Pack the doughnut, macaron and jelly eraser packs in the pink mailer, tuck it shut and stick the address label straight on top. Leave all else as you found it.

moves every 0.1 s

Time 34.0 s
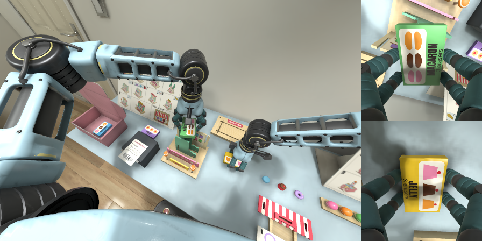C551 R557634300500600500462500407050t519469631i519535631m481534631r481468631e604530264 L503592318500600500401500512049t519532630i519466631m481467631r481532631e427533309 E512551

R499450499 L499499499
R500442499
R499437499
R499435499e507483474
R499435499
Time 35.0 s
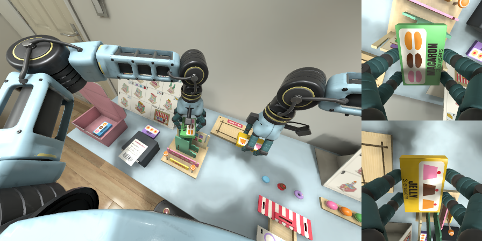C551 R557593300500600500463501407050t519469631i519535631m481534631r481468631e608516247 L503593318500600500401500512049t519532630i519466631m481467631r481532631e427533309 E512551

hold
hold
hold
B499503499
B497509497
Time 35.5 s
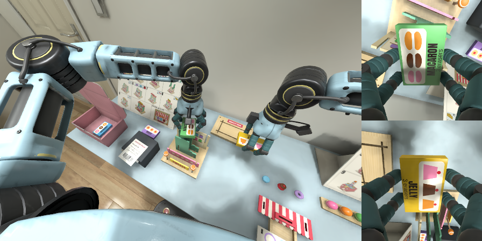C551 R557593300500600500463500407050t519469631i519535631m481534631r481468631e608516247 L503593318500600500401500512049t519532630i519466631m481467631r481532631e427533309 E512551

R498499499500500500500 B495517495
B493523493
B491529490
B490535488
B488541487
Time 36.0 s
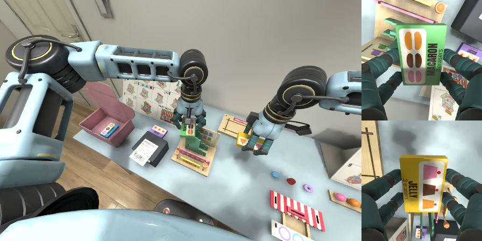C551 R556592300500600500463500407050t519469631i519535631m481534631r481468631e610516248 L503592318500600500401500512049t519532630i519466631m481467631r481532631e428533309 E512551

B486546485
B485550483
B484555482
B483559481
B482562480
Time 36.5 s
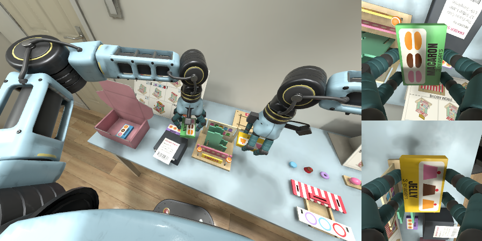C551 R557593300500600500463500407050t519469631i519535631m481534631r481468631e611516249 L503593318500600500401500512049t519532630i519466631m481467631r481532631e430533309 E512551

B482564479
B481566478
B480568478
B480569478
B481569478
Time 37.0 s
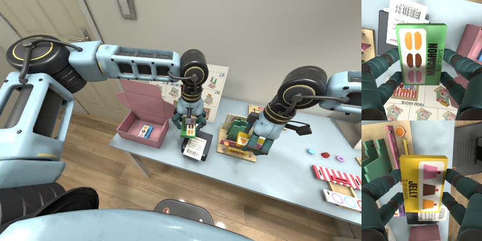C551 R557592300500600500463500407050t519469631i519535631m481534631r481468631e612516249 L503593318500600500401500512049t519532630i519466631m481467631r481532631e430533309 E512551

B481568478
B481566478
B481564479
B482562480
B483559480
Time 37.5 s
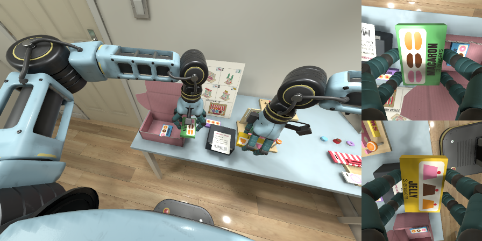C551 R557592300500600500463500407050t519469631i519535631m481534631r481468631e612516249 L503593318500600500401500512049t519532630i519466631m481467631r481532631e430533309 E512551

B484555481
B485551483
B486546486
B488541487
B490535488
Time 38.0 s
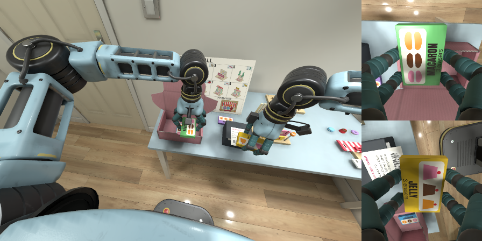C551 R557592300500600500463500407050t519469631i519535631m481534631r481468631e611516248 L504593318500600500401500512049t519532630i519466631m481467631r481532631e430533309 E512551

B491529490
B493523493
B495517495
B497510497
hold
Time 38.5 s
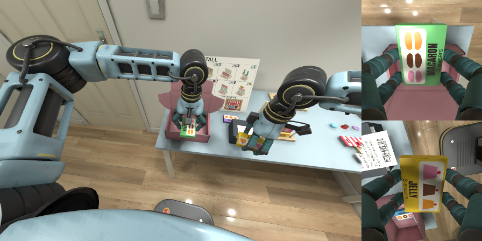C551 R557592300500600500463500407050t519469631i519535631m481534631r481468631e609516247 L504593318500600500401500512049t519532630i519466631m481467631r481532631e428533309 E512551

hold
L502500500
L500505507
L499511517
L499519530
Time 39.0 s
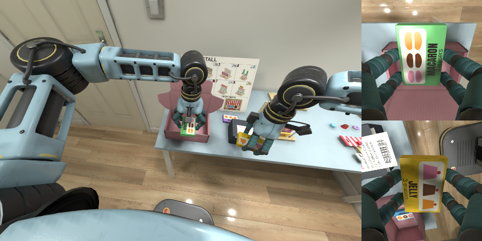C551 R557592300500600500463500407050t519469631i519535631m481534631r481468631e608516247 L504595322500600500401500512049t519532630i519466631m481467631r481532631e428534310 E512551

L500525540
L501529545
L501529546
L501526540
L500521532
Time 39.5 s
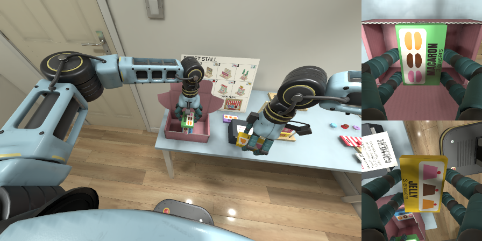C551 R557592300500600500463500407050t519469631i519535631m481534631r481468631e608516247 L504607340500600499401500512049t519532630i519466631m481467631r481532631e433541312 E512551

L500513519
hold
L499501503
hold
hold
hold
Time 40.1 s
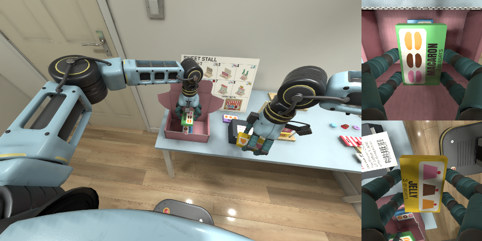C551 R557592300500600500463500407050t519469631i519535631m481534631r481468631e608516247 L504609344500600500401500512049t519532630i519466631m481467631r481532631e435543312 E512551

L501509499500499500500
L502520499
L502534499
L502542499
L501544499
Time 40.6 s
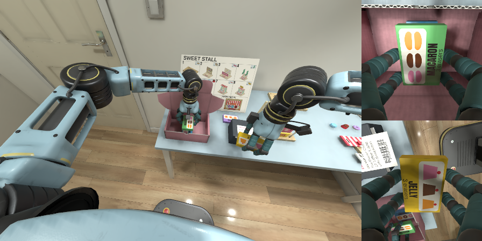C551 R557592300500600500463500407050t519469631i519535631m481534631r481468631e608516247 L505621344500600500401500511049t519532630i519466631m481467631r481532631e436548313 E512551

L500541498
L499531499
Rt500508499i500485497m500486497r500512498 L499521499
L499511499
hold
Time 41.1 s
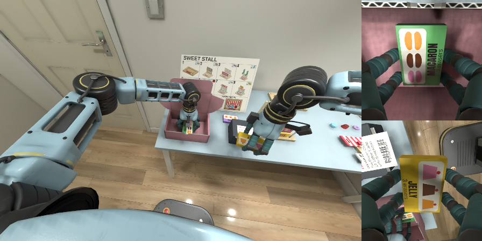C551 R557592299500600500463500407049t519469631i519534631m481534631r481468631e608516247 L505632344500600500401500511049t519532630i519466631m481467631r481532631e438554313 E512551

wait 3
Lt500496500i500507499m500507499r500493499
Lt500501500i500501500m500501500r500501500
Lt500502500i500498500m500498500r500502500
Lt500504500i500496500m500496500r500504500
Lt500509500i500491500m500491500r500509500
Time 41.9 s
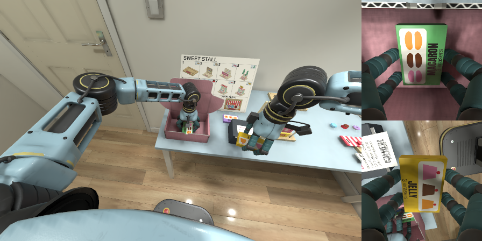C551 R557592300500600500463500407049t519469631i519534631m481533631r481468631e608516247 L505632344500600500401500511054t519535631i519464631m481465631r481535631e438554313 E512551

hold
Li500495500m500495500r500506500
Lr500502500
L500499499
L500497499
hold
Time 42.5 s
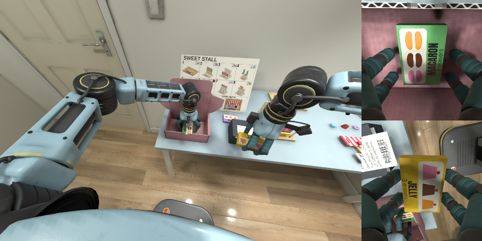C551 R557592300500600500463500407049t519469631i519534631m481533631r481468631e608516247 L505632344500600500401500511069t519543631i519458631m481458631r481542631e438554313 E512551

hold
hold
L499499499
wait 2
L499487499t500487501i500512500m500512500r500488500
L498473499
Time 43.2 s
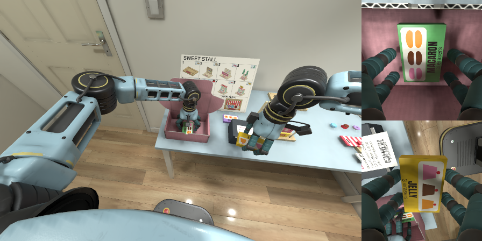C551 R557592299500600500463500407049t519469631i519534631m481533631r481468631e608516247 L505629344500600500401500511058t519537631i519462631m481462631r481538631e438553313 E512551

L495456499500502500500t500488500i500512500m500512500r500488500
L490445497500505500500t500489500i500512500m500512500r500488500
L477445493501513499500t500496499i500505499m500505499r500495499
L463450488501521498500t500496500i500504500m500504500r500496500
L452456485502528497500t500498499i500503499m500503499r500496499e445479486
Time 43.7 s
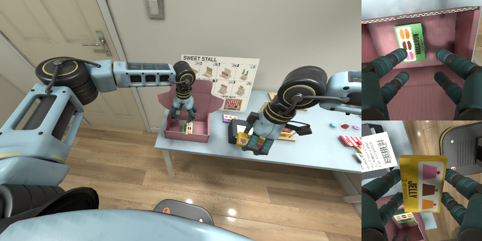C551 R557593299500600500463500407049t519469631i519534631m481533631r481468631e608516247 L497608341502600502404501527035t519525631i519474631m481474631r481526631e428544312 E512551

L447459483502531497500t500494499i500508498m500508498r500491498
L446460482502532497500t500499500i500502500m500502500r500498500
L446460482502533498500t500496499i500506499m500506499r500494499
L446460483502533498500t500501501i500499501m500498501r500502501
L447461486502534498500
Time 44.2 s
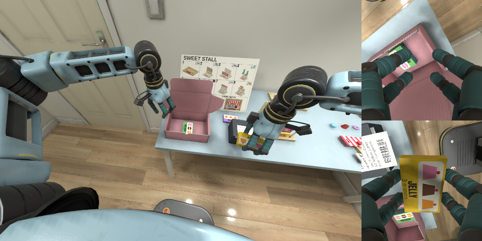C551 R557592300500600500463500407049t519469631i519534631m481533631r481468631e608516247 L475591335508600504427503568027t519522631i519479630m481479630r481521630e403538301 E512551

L455463498502538498500t500502501
L465466513503541497500
L484474533502541497500
L500482548502539497500
L513489558503536497500e537494526
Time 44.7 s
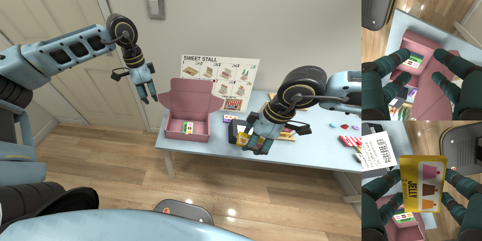C551 R557592300500600500463500407049t519469631i519534631m481533631r481468631e609516247 L465579345514599500476504597029t519523631i519477631m481477631r481523631e397538297 E512551

L519494560503533497500
L518496554504528497500
L515497543504522498500
L509498526503514499500
L505499512
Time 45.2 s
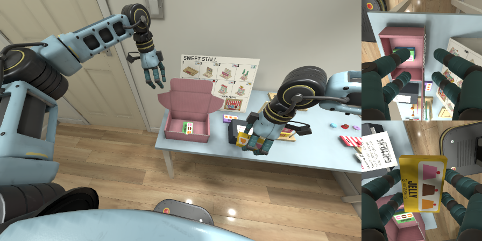C552 R557593299500600500463500407049t519469631i519534631m481533631r481468631e608516247 L471578364517598497511501599029t519523631i519477631m481477631r481523631e413537306 E512551

hold
hold
hold
hold
R504499499500501500500
R516496499500503500500
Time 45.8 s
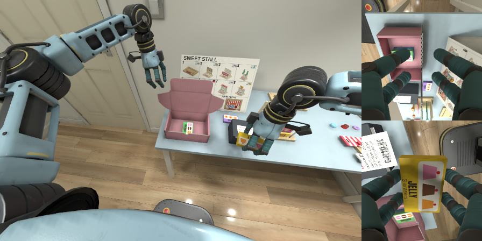C551 R557592299500600500462500407049t519469631i519534631m481533631r481468631e609516247 L472578365517598498512500599029t519523631i519477631m481477631r481523631e415537307 E512551

R532493499500507500500e511504479
R549490496500510500500e515506468
R561489492500513500500e518510458
R568490485500515499500e519515453
R568493478500515499500e518522450
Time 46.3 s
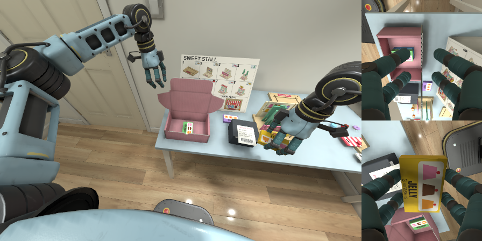C551 R577589298499600500449500414049t519469631i519534631m481533631r481468631e616520232 L471578365517598498512500599029t519523631i519477631m481477631r481523631e414537307 E512551

R562499474500515499500e516527452
R551506471499512499500e514534457
R538514472499509499500e512542466
R522521476499504499500e511551475
R506524483499499499500e509555489
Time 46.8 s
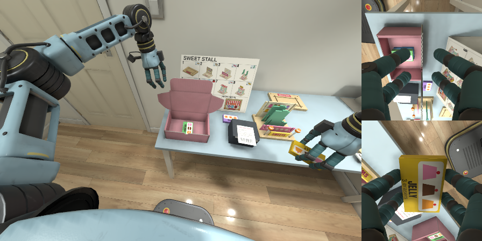C551 R598592288499600501436500423049t519469631i519534631m481533631r481468631e622538215 L471578365517598498512500599029t519523631i519477631m481477631r481523631e414537307 E512551

R492523491499495499500e506550501
R483520497499491499500e504545510 Le501500500
R478518502500489499500e502541518
R475514506500487499500e501535522
R475510507500487499500e500528523
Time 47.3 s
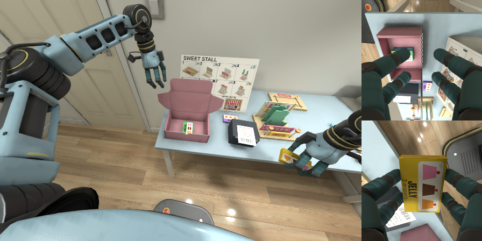C551 R592601287500600500445500416049t519469631i519534631m481533631r481468631e624555218 L471578365517598498512500599029t519523631i519477631m481477631r481523631e414537307 E512551

R479505507500488500500e499520521
R485503505500492500500e499513515
R491501503
R496500500500498500500
hold
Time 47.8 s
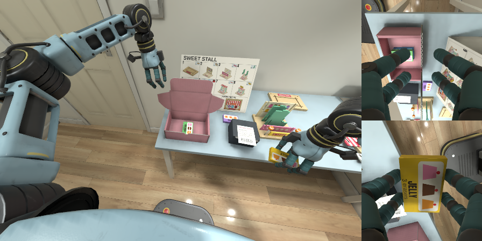C551 R586603289500600500455500411049t519469631i519534631m481533631r481468631e623561223 L471578365517598498512500599029t519523631i519477631m481477631r481523631e415537307 E512551

R499499499
hold
hold
R489500506501505500500
R477501514501510500500
R461503524500516500500e487529551
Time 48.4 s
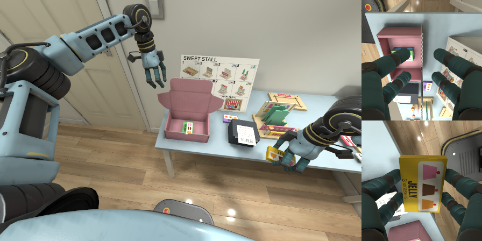C551 R583603291500600500451500413049t519469631i519534631m481533631r481468631e623564227 L471578365517598498512500599029t519523631i519477631m481477631r481523631e414537307 E512551

R450503532500521500500e482523562
R443503537500524500500e478512567
R440503538501525500500e475500566
R440503537501525500500e472491563
R440503537501525500500e468486560
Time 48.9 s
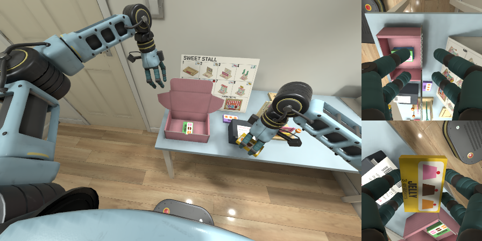C551 R560605306500600500425500434049t519469631i519534631m481533631r481468631e613569254 L472578364517599498512500599029t519523631i519477631m481477631r481523631e415537307 E512551

R441503537501526500500e462489556
R441504538501526500500e458487552
R441504538501526501500e453490548
R441504538501525501500
R441504538501525501500
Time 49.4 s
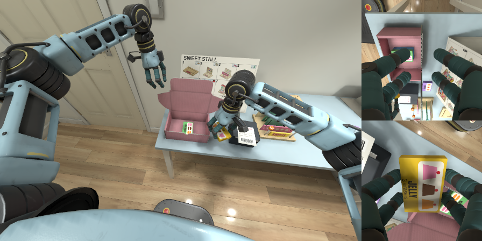C552 R535606322501600499406500466049t519469631i519534631m481533631r481468631e595564276 L472578364517598498512500599029t519523631i519477631m481477631r481523631e415537306 E512551

R440504538502526501500
R440504538502526501500
R442504537502525501500
R450503532501522501500
R460502525501518501500
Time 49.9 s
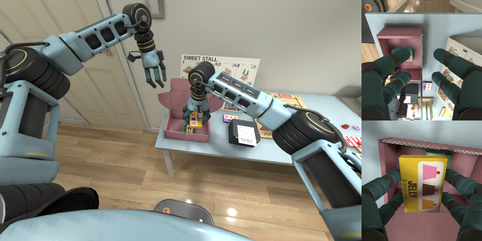C552 R511608338501600499400501502049t519469631i519534631m481533631r481468631e568562288 L472578364517598498512500599029t519523631i519477631m481477631r481523631e415537306 E512551

R476501515
R489501506502505501500
hold
hold
hold
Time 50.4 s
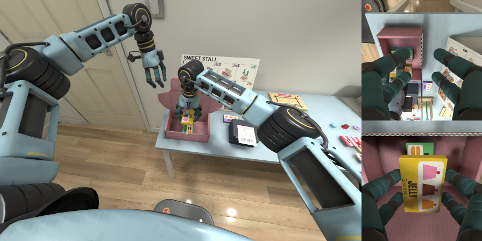C552 R504609342501600500401500511049t519469631i519534631m481533631r481468631e560561289 L472578364517598498512500599029t519523631i519477631m481477631r481523631e415537306 E512551

hold
R501511500
R501525500
R502540499
R501547499
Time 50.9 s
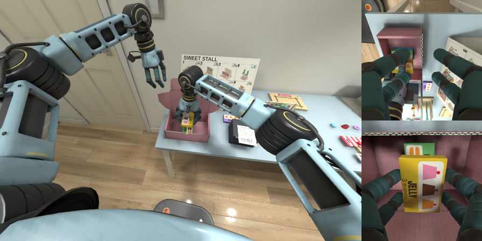C552 R505616342500600500401500511049t519469631i519534631m481533631r481468631e560564288 L472578364517598498512500599029t519523631i519477631m481477631r481523631e415537306 E512551

R501541498
R501529498
R501515498
hold
hold
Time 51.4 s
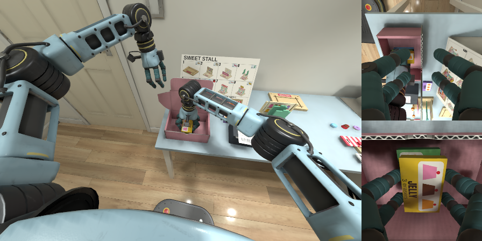C552 R505628342500600501401500511049t519469631i519534631m481533631r481468631e559570287 L472578364517598498512500599029t519523631i519477631m481477631r481523631e415537306 E512551

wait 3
Rt500506499i500490498m500490498r500510498
Rt500502500i500497500m500497500r500503500
Rt500499500i500501500m500501500r500499500
Rt500497500i500503500m500503500r500497500
Rt500495500i500505500m500505500r500495500
Rt500489500i500509500m500510500r500490500
Rt500491500i500506500m500506500r500492500
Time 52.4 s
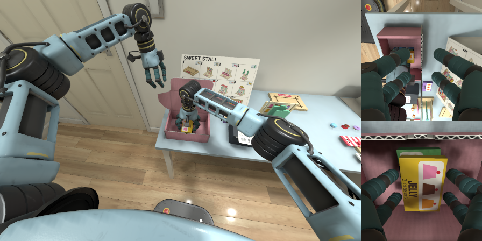C552 R505628342500600501401500511065t519460631i519541631m481541631r481460631e559570287 L472578364517598498512500599029t519523631i519477631m481477631r481523631e415537306 E512551

Rt500495500i500503500r500495500
hold
R501498499
R501497499
hold
hold
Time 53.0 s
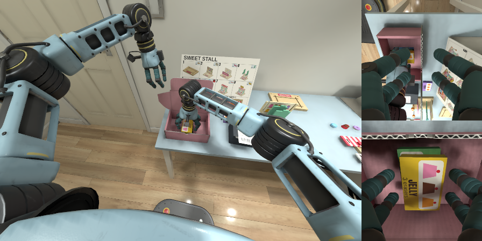C552 R505627342500600501401500511069t519457631i519543631m481543631r481458631e559569287 L472578364517598498512500599029t519523631i519477631m481477631r481523631e415537306 E512551

hold
hold
hold
R501499498
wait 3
R501486498t500512500i500487500m500488500r500511500 L501515499
R502472498500499500500r500512500 L502528499
